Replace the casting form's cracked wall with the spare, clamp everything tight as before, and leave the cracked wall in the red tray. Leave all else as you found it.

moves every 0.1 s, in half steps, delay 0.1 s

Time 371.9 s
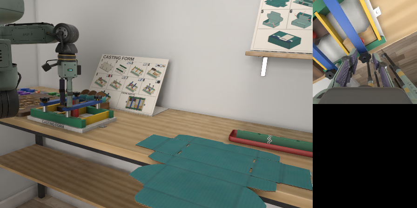C513 R420554488500600500570500428041e331506494

R500498500500378500500e500500500
R500498500500378500500e502504503
R500500500500380500500e501504502
R500502500500376500500e500500500
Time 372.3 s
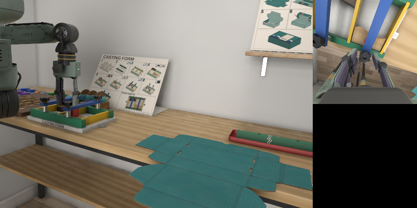C513 R420553488500600500600500509041e331506494

R500500500500384500500e499494496
R500500500500426500500
hold
R500500500500496500500
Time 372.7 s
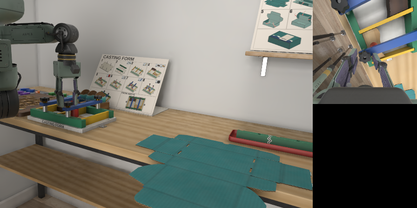C513 R420554488500600500574500567041e330505493

hold
R500500500500500500460
hold
hold
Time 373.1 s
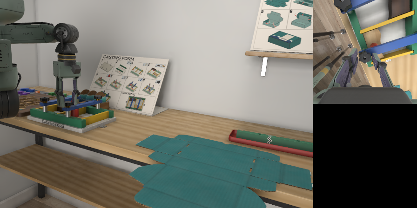C513 R420554488500600500573500568037e330504492

hold
hold
hold
hold
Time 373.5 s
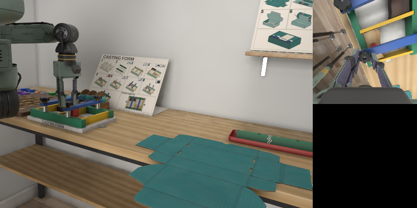C513 R420554488500600500573500568032e330504492

hold
R500500500500508500500
R500500500500546500500
R500500500500588500500
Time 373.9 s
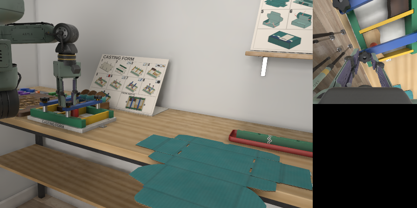C513 R420554488500600500581500558031e331507495

R500500500498608501500e523568553
R500500500498610501500e511536527
R500500500500612500500e504512509
R500500500500614500500e500500500
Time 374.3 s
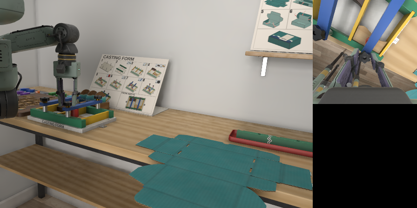C513 R420554488500600500600500492031e334516501

R498500501500612500500e499494496
R498500501500612500500e499498498
R498500501500614500500e498496497
R498500501500614500500e501502502
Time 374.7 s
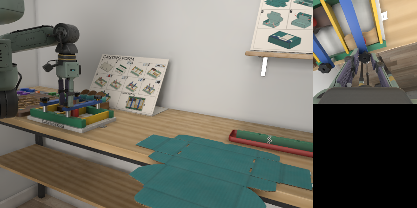C513 R420554488500600500562500422031e334515501

R498500501500614500500e500502500
R498500501500614500500e501502502
R500500503500612500500e499498498
R500500503500614500500e498496497
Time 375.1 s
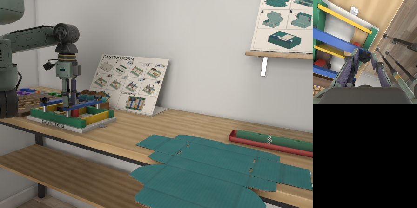C513 R420554488500600500484500401031e334516501

R500500503500610500500e499498498
R500500503500610500500e498496497
R501500502500612500500e501502502
R501500502500614500500e498502501
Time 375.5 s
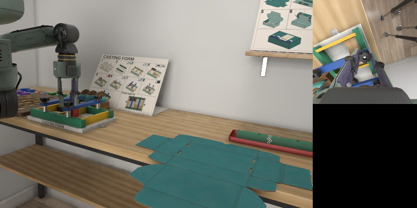C513 R420554488500600500417500444031e333515501

R501500502500614500500e498502501
R501500502500612500500e498502501
R501500502500614500500e500504503
R501500502500608500500e499496498
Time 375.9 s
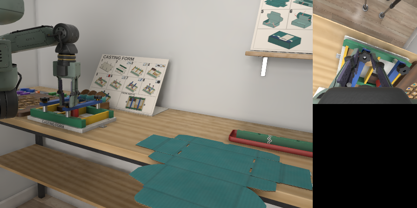C513 R420554488500600500403500523031e334516501

R501500502500596500500e498502501
R500500500500576500500e500504503
R499500498499546498500
R499500498500520500500e498502501
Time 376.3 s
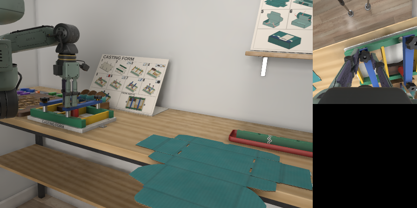C513 R420554488500600500433500574032e334516501

hold
hold
R499498498500506500540
R499496498500506500540
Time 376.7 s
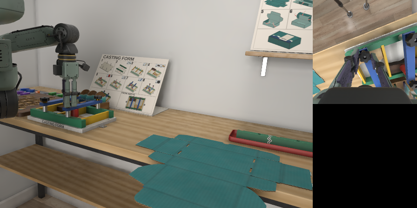C513 R420554488500600500435500576032e333515501

R499492498500504500540
R500490500500502500540
R500472500500502500540
R500450500500502500540e508476494
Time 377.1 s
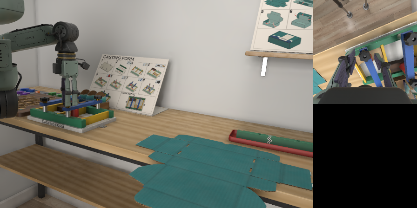C513 R420551488500600500436500577061e334515501

R500422500500500500540e512460489
R500406500500500500540e516454488
R500414500500500500540e518458491
R500438500498500501533e514468492
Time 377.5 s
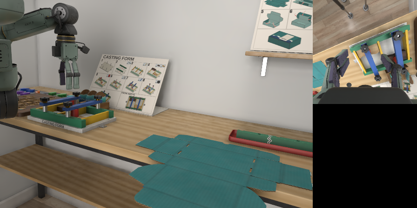C513 R420535488501600500436500577092e336508499

R500468500
hold
hold
hold
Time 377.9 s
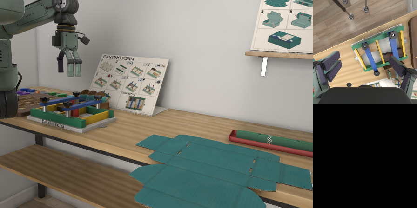C513 R420529488500600500436500577120e338504498

hold
hold
hold
hold
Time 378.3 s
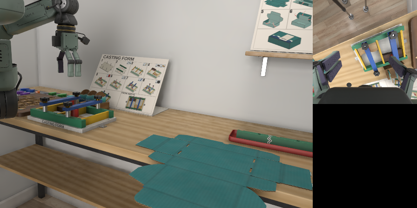C513 R420529488500600500436500577120e338504498

hold
hold
hold
hold
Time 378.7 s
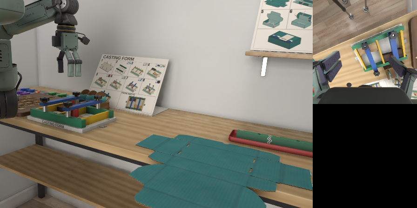C513 R420529488500600500436500577120e338504498

done
